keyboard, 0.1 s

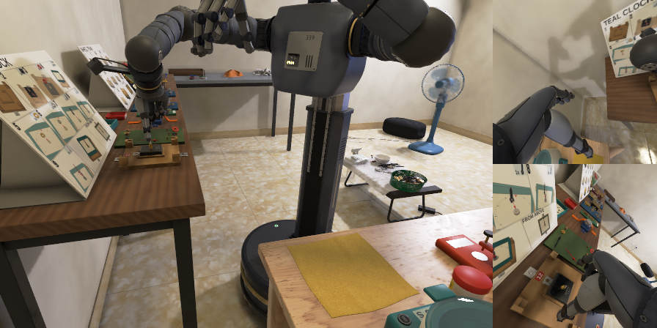R -255 229 735, -1 100 0, -25 0 97, 69, tips 15 -12 123, 15 101 125, 6 43 74, -10 40 66, -21 39 59. L -35 14 525, 0 100 0, 69 0 72, 96, tips 15 12 123, 21 -106 124, 4 -106 125, -13 -107 122, -28 -104 102. Base. Camera 1166, 1 40 92, 100 -2 0

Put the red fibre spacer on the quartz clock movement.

R> d1 w10 e2 j1 x21 thumb 0 4 -2 index -1 -3 0
